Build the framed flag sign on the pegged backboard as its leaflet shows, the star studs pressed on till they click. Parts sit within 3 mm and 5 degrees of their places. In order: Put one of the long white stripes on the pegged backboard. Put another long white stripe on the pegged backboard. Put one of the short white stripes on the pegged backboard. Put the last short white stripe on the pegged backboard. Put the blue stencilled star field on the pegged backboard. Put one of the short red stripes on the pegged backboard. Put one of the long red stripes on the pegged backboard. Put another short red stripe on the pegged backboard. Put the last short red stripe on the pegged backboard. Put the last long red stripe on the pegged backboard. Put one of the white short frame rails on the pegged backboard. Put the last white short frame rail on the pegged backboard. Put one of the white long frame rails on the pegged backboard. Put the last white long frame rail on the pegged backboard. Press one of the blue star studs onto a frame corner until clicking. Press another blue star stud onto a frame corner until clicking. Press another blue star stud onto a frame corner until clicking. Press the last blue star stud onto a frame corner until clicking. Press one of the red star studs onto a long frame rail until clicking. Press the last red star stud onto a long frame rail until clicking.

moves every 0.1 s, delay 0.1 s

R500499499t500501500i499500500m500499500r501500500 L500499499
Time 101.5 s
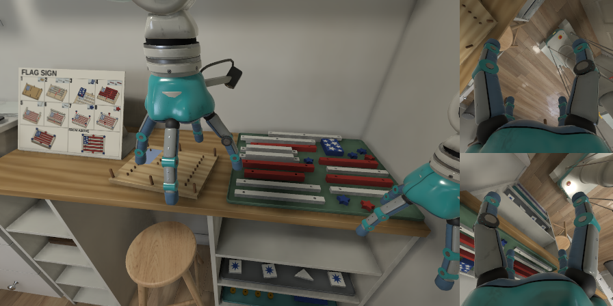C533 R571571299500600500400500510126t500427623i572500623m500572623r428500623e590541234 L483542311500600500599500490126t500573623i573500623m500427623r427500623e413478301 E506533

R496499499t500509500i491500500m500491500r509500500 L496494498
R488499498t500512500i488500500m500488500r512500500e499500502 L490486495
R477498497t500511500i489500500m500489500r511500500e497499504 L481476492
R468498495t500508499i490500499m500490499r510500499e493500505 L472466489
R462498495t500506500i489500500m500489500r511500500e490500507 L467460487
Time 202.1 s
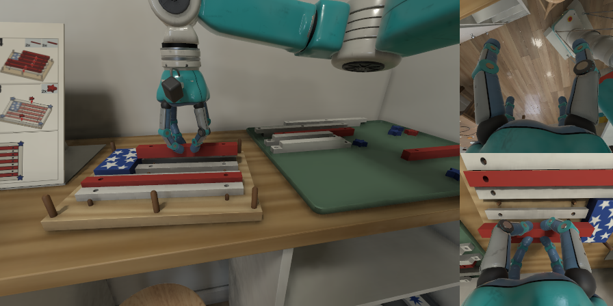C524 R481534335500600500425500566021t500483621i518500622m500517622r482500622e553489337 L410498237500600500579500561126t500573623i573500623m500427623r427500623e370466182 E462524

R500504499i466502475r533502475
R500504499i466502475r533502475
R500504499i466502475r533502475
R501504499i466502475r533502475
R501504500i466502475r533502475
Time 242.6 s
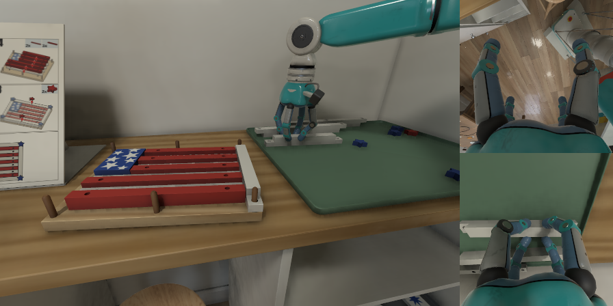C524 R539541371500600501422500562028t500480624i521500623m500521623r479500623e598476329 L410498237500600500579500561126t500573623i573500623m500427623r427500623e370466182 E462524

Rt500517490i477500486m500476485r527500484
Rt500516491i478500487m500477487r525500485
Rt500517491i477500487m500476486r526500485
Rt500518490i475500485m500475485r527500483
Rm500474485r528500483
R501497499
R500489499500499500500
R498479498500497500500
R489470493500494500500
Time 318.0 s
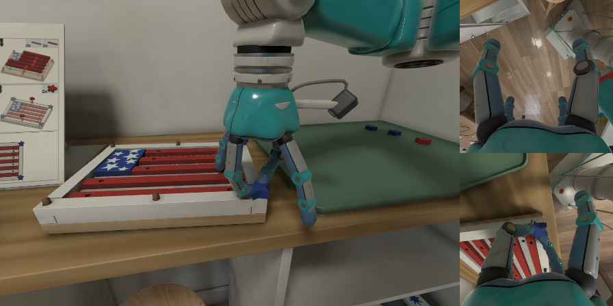C524 R508536305501600501425502434010t500489621i575500622m500512621r424500622e572488337 L410498237500600500579500561126t500573623i573500623m500427623r427500623e370466182 E462524

R501500499t500524483m500467473
R501500499t500509495m500486493
Rt500499500m500501500
Rt500498500m500502500
Rt500497500m500503500
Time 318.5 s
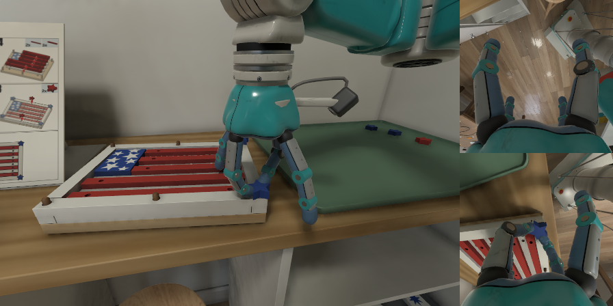C524 R508535305502600501425502434014t500487622i575500622m500514622r424500622e572488337 L410498237500600500579500561126t500573623i573500623m500427623r427500623e370466182 E462524

Rt500497500
Rm500502500
Rm500502500
R500498499
R501490500t500498500m500502501
R503482502500502500500t500499500
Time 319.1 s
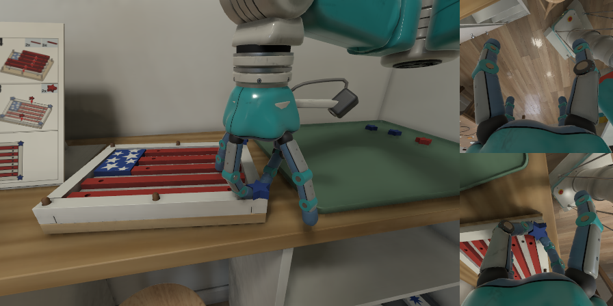C524 R508535304502600501425502434019t500484622i575500622m500516621r424500622e572488337 L410498237500600500579500561126t500573623i573500623m500427623r427500623e370466182 E462524

R512482509500507500500i506500497r494500497
R523487517500512500500t500498501i513500493m500502501r487500493
R534492525500518501500t500497501i514500492m500503501r486500492
R541497531500524501500i511500493r488500492
R544500533500528500500i509500493r491500493
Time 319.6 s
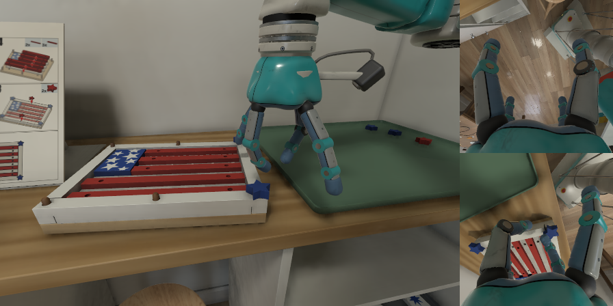C524 R520529313501600500412501453025t500481623i587500616m500519623r413500615e592477332 L410498237500600500579500561126t500573623i573500623m500427623r427500623e370466182 E462524

R543501533500530500500i507500494r493500494
R540501532501531501500m500501500
R538501529501531501500i504500497
R537501528500531500500
R536501527500531500500
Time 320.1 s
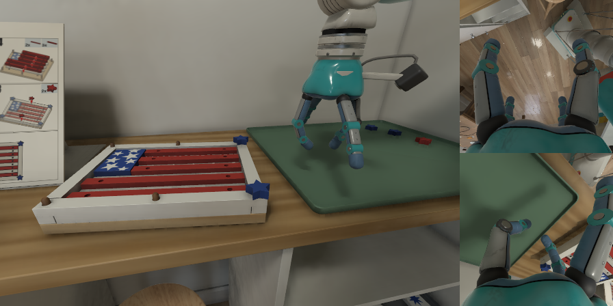C524 R542530330501600500400501509027t500480623i595500609m500520623r405500609e612460317 L410498237500600500579500561126t500573623i573500623m500427623r427500623e370466182 E462524

R535501527500531500500
R534501526500531501500
R534501525501531501500
R533501525501531500500
R533501525500532500500
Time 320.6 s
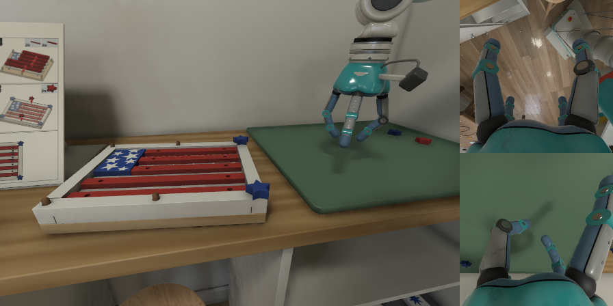C524 R559531343500600500419500559027t500480623i596500608m500521623r404500609e616449309 L410498237500600500579500561126t500573623i573500623m500427623r427500623e370466182 E462524

R533502525500532500500
R533501525500531500500
R534501525500531501500
R535501526501531501500
R535501526500531500500
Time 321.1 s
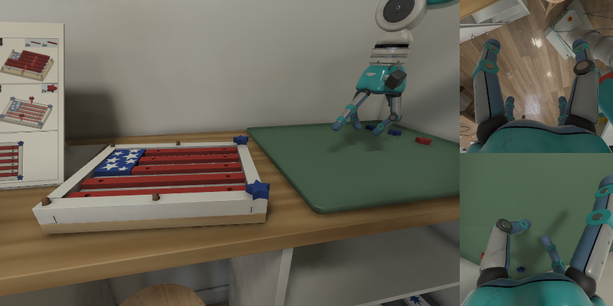C524 R577533357499600499467500594027t500480623i596500608m500521623r404500609e617446306 L410498237500600500579500561126t500573623i573500623m500427623r427500623e370466182 E462524

R536502526500531500500
R537502528500531500500
R539502529500531500500
R541502530500531500500
R542502532501529500500
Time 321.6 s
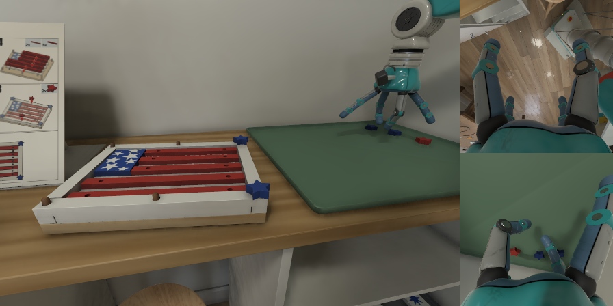C524 R597534372499600499525501597027t500480623i596500608m500521623r404500609e617451309 L410498237500600500579500561126t500573623i573500623m500427623r427500623e370466182 E462524

R541501532501526500500
R537501527500520500500
R530501521500515500500e488523516
R521500515501510499500
R512499509501505499500
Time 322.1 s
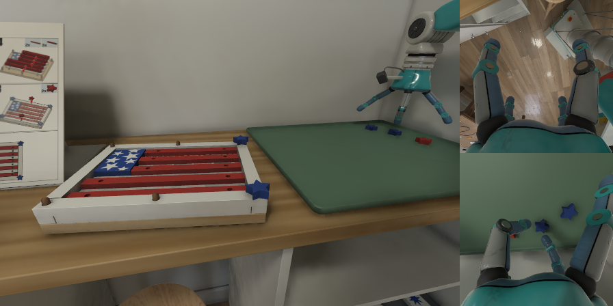C524 R617536388498600499564502577027t500480623i596500608m500521623r404500609e613466317 L410498237500600500579500561126t500573623i573500623m500427623r427500623e370466182 E462524

R506500503
R502499501
hold
hold
R498502500500501500500
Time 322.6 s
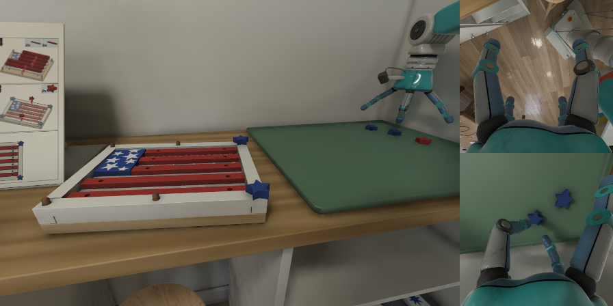C524 R620536390499600500568500574027t500480623i596500608m500521623r404500609e611468320 L410498237500600500579500561126t500573623i573500623m500427623r427500623e370466182 E462524

R495507500
R494513501500501499500
R496515501
R498515500
R500512499
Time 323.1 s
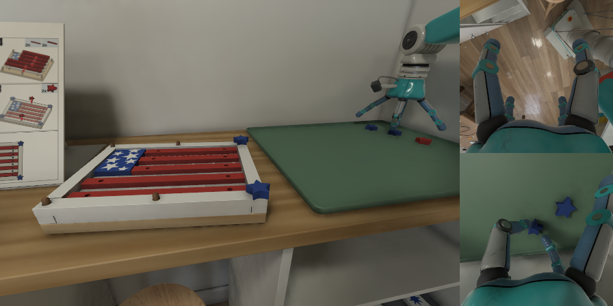C524 R618542391500600500569500573027t500480623i596500608m500521623r404500609e610471320 L410498237500600500579500561126t500573623i573500623m500427623r427500623e370466182 E462524

R500508499
R500504500
hold
hold
R500498500
R500496500
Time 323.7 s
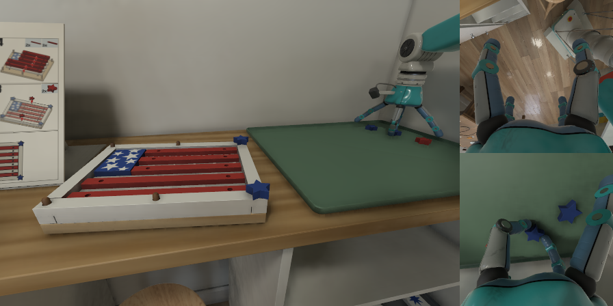C524 R618545391500600500569500573027t500480623i596500608m500521623r404500609e610473321 L410498237500600500579500561126t500573623i573500623m500427623r427500623e370466182 E462524

hold
R501497499
Rt500503500m500496500
Rt500504500m500495500
Rt500504500
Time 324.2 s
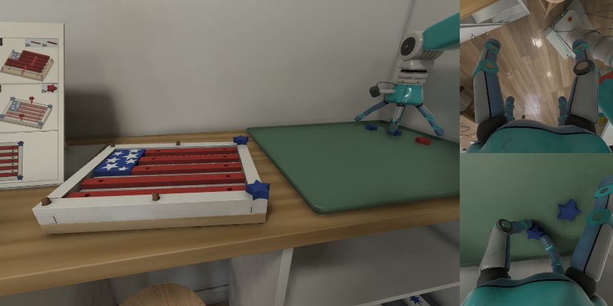C524 R618545391500600500569500573023t500482623i596500608m500518623r404500609e610473321 L410498237500600500579500561126t500573623i573500623m500427623r427500623e370466182 E462524

Rt500504500m500495500
Rt500504500m500496500
Rt500503498m500494497
Rt500513493i497500503m500480488r502500502
Rt500520486i495500504m500470478r504500504
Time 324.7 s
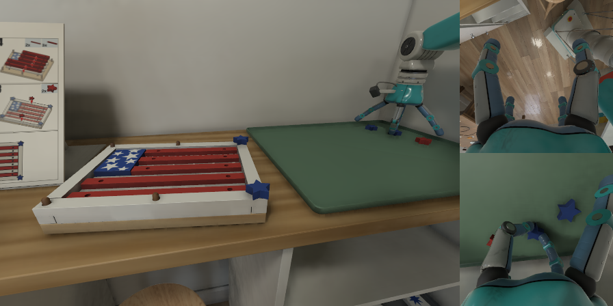C524 R618545391500600500569500573015t500486623i596500608m500514623r404500609e610473321 L410498237500600500579500561126t500573623i573500623m500427623r427500623e370466182 E462524

Rt500521487i495500504r505500504
Rt500521486i495500504m500472479r505500504
Rt500516491i495500504m500478486r505500504
Rt500509495i495500504m500487493r505500504
Rt500509496i494500504r506500504
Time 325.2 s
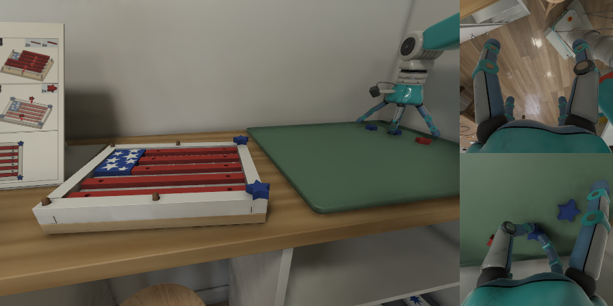C524 R618545391500600500569500573012t500487622i589500614m500512622r410500614e610473321 L410498237500600500579500561126t500573623i573500623m500427623r427500623e370466182 E462524

R500497499i494500504m500487493r506500504
R499490499i494500504r505500503
R496483498500498500500i494500503m500488494r505500503
R484482492500495500500
R471485484500493500500t500509495m500489494r504500502
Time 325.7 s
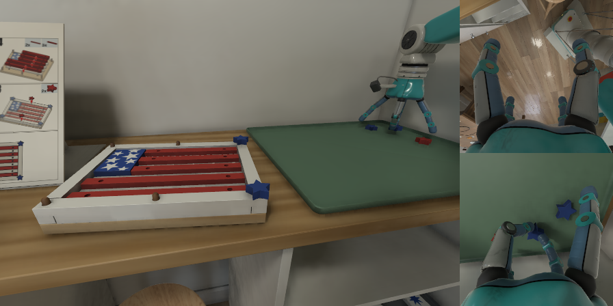C524 R616540390500600500567500574013t500487622i581500620m500513622r418500619e611470320 L410498237500600500579500561126t500573623i573500623m500427623r427500623e370466182 E462524

R461489478500490500500t500508495i497500501m500489494
R455492475500487500500t500508496i496500502
R452495474499485500500t500507496r502500501
R452497473499483500500r502500501
R452497473500482500500t500509495m500487493
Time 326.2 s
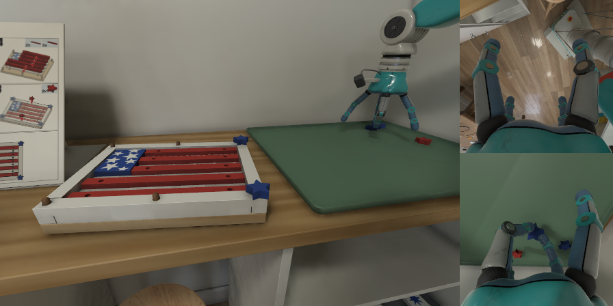C524 R591536376501600500545500589013t500486622i576500622m500513622r422500621e616457313 L410498237500600500579500561126t500573623i573500623m500427623r427500623e370466182 E462524

R452496473500482501500
R452496474499481501500r501500500
R452496474499479500500t500510495
R452497474500479500500
R452497473500478500500r501500500
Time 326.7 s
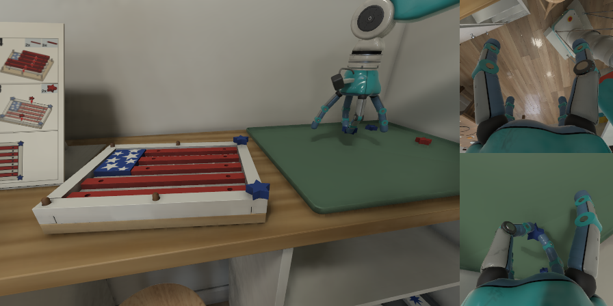C524 R567535363501600500513500599013t500487622i575500622m500513622r424500621e615457314 L410498237500600500579500561126t500573623i573500623m500427623r427500623e370466182 E462524

R452497473499478500500e489512514
R452496474499477501500e486515516
R452496474500477501500e482519518
R453497473500477500500
R453497473500476500500
